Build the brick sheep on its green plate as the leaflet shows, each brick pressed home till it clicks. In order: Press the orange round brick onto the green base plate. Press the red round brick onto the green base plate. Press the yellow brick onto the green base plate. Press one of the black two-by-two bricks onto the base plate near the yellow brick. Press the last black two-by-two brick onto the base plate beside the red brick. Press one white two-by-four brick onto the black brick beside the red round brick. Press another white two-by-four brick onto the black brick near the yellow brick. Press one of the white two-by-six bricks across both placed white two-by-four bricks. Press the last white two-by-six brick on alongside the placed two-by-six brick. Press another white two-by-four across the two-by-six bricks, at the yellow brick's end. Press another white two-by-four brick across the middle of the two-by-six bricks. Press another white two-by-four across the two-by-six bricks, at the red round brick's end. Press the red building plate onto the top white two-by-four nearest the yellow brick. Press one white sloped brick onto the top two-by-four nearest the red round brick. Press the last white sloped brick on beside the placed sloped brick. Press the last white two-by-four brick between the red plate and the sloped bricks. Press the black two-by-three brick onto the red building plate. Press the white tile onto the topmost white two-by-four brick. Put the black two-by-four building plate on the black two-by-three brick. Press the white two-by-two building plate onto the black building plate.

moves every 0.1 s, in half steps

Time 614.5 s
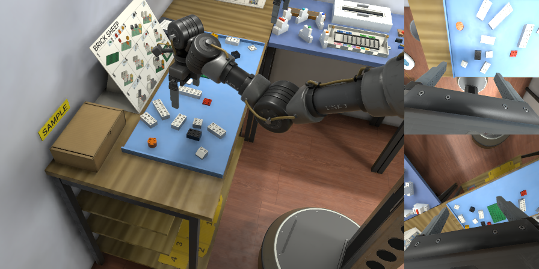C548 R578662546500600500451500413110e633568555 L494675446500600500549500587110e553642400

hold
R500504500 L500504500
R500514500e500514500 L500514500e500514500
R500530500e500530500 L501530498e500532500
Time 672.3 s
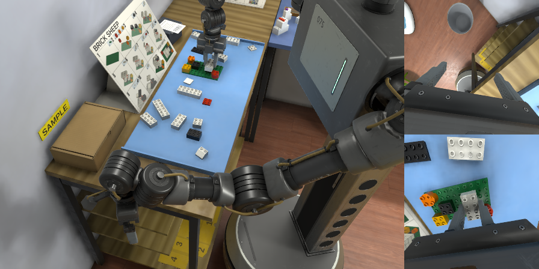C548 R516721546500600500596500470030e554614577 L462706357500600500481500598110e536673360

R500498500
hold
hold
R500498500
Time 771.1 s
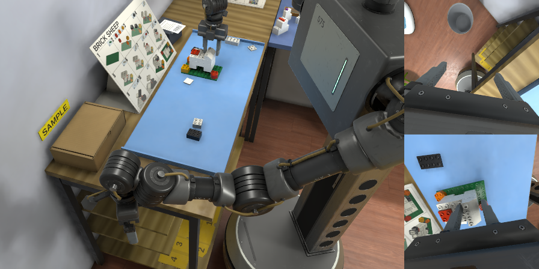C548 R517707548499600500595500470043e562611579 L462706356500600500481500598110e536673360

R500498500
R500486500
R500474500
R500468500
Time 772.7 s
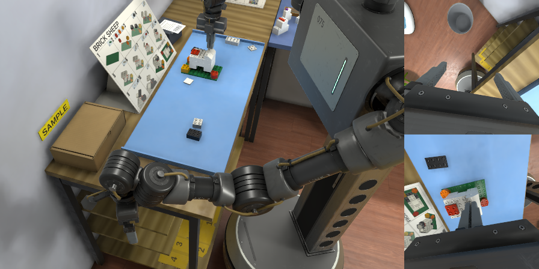C548 R515701549500600500595500470003e563611580 L462706357500600500481500598110e536673360

hold
hold
R501502498
R501508498
R500512500
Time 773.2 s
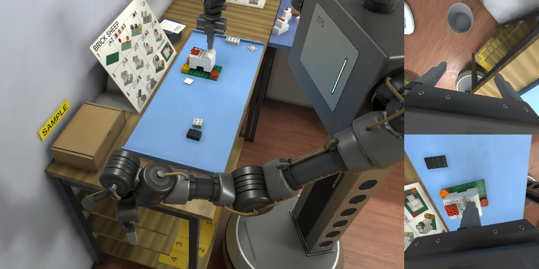C548 R516702549500600500595500470000e563611580 L462706356500600500481500598110e536673360

R500514500
R500516500
R503522499
R502526501
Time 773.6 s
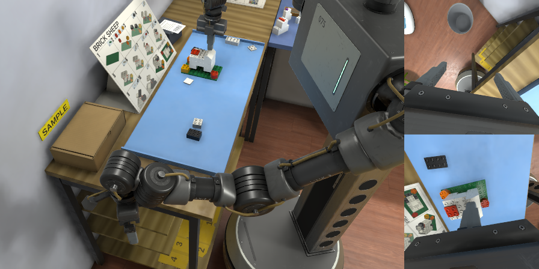C548 R515702549499600500595501470000e562611580 L463706356500600500481500598110e536673360

hold
R502528501
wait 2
R502512501
R502498501
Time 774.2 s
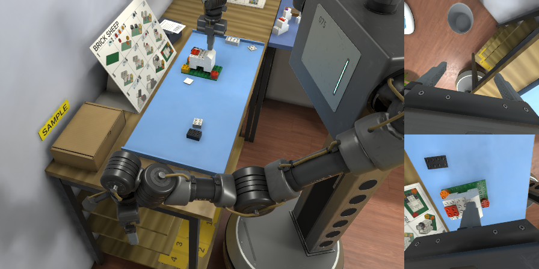C548 R515703549498600501595502470000e563611580 L463706356500600500481500598110e536673360

R502486501
R503472504
R511462514
R520464532
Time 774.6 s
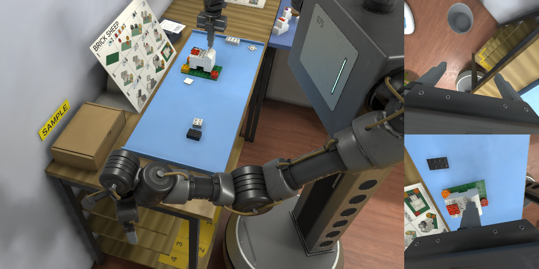C548 R516698551500600500595500470000e565610580 L462706356500600500481500598110e536673360

R531488556500502500500
R540514579500502500540
R547532593501502498540
R551534594500502500540
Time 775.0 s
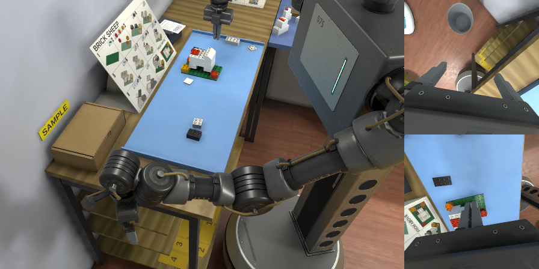C548 R523699564500600499595500469010e577608581 L462706357500600500481500598110e536673360

R551534594502502501540
R551534594502504501540
R549534594502504501538
R549536594
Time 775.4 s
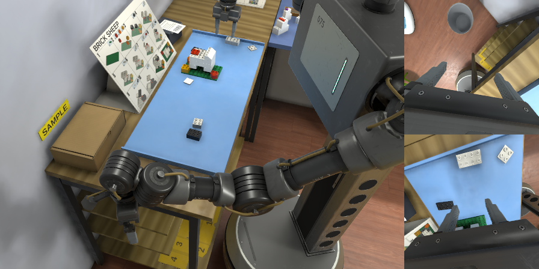C548 R533706583500600500594500467068e586606581 L462706356500600500481500598110e536673360

R548538591500502500500e518504500
R545540587
R535546567
R523552544502502501500
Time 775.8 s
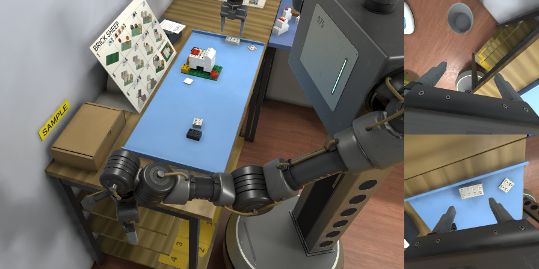C548 R542714600500600499594500466077e587607581 L462706357500600500481500598110e536673360

R510546520
R504532506
R500514500
hold
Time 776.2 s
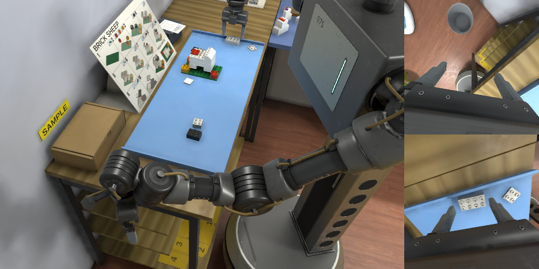C548 R543721603500600500594500465077e584609582 L462706357500600500481500598110e536673360

hold
R501512498
R502526496
R499530497
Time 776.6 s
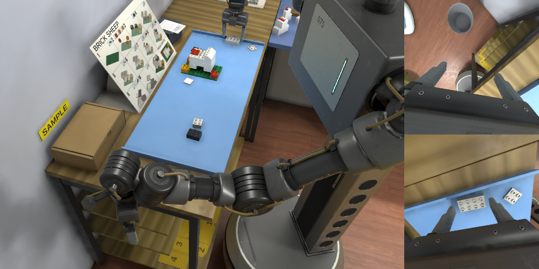C548 R544724602500600500594500465077e583610582 L462706356500600500481500598110e536673360

R501524498
R500514500
R501508498
hold
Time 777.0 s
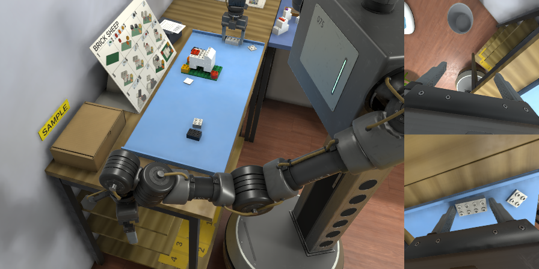C548 R544727602500600500594500465077e580611582 L462706357500600500481500598110e536673360

hold
R500500500
R500500500500500500460
R502500501500500500460
R500498500500500500460
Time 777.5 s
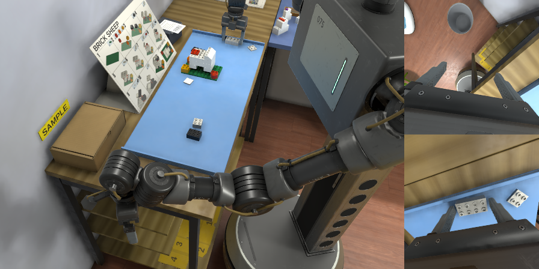C548 R544727602500600500594500465075e580611582 L462706357500600500481500598110e536673360

R500498500500500500460
R500500500500500500460
R501500498500500500490
R501492498500498500490
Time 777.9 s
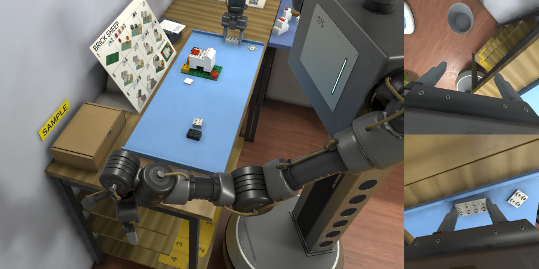C548 R544727602500600500594500465062e580611582 L462706357500600500481500598110e536673360

R501478498500498500490
R494460493500492500500e529494500
R489446481500480500500
R480444468500468500500
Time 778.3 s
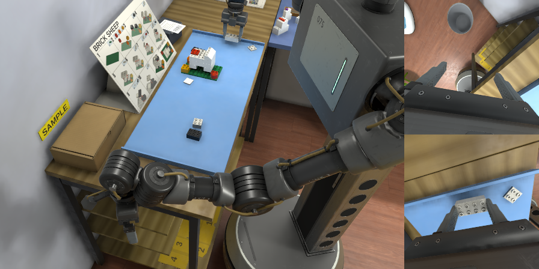C548 R542721601499600500596501471062e585609582 L462706357500600500481500598110e536673360

R475454459501462498500
R470466455501460498500
R469472452498458499500
R469474452498458499500
